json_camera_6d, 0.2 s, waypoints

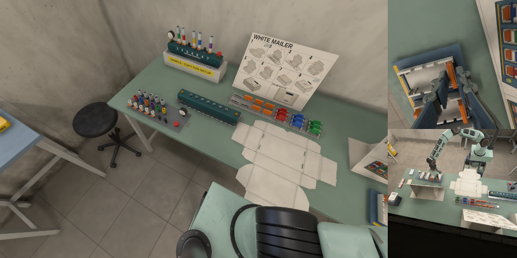R 785 271 585, -1 52 85, 52 -73 45, 17. Base. Camera 701, 0 -51 -86
{"arm": {"position": [0.785, 0.271, 0.585], "rotation": [-0.854, -0.450, 0.262, 0.521, -0.727, 0.448], "gripper": 0.017}, "base": [0.000, 0.000, 0.000]}

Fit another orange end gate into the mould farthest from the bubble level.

{"arm": {"position": [0.785, 0.270, 0.584], "rotation": [-0.854, -0.449, 0.263, 0.520, -0.727, 0.448], "gripper": 0.022}, "base": [0.000, 0.000, 0.000]}
